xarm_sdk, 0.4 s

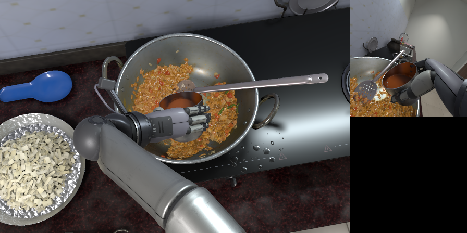R 401 -512 328, 6 -53 -85, -81 -52 27, 79, tips 12 -7 104, 17 87 105, 3 82 105, -11 81 103. Camera 255 -291 1000, 21 -29 -93, -82 -58 -1
arm.set_servo_cartesian([401.0, -512.4, 328.3, 162.4, -27.3, -49.0])
arm.set_gripper_position(830)
arm.move_thumb(12.3, -6.8, 103.7)
arm.move_index(17.4, 86.8, 105.0)
arm.move_middle(3.1, 82.2, 105.4)
arm.move_ring(-10.8, 80.9, 102.6)

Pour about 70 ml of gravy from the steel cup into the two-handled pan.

arm.set_servo_cartesian([403.2, -514.4, 329.2, 161.1, -19.6, -48.5])
arm.set_gripper_position(666)
arm.move_thumb(13.5, 24.3, 104.7)
arm.move_index(17.2, 73.1, 108.1)
arm.move_middle(3.6, 73.2, 105.4)
arm.move_ring(-10.4, 76.9, 102.5)
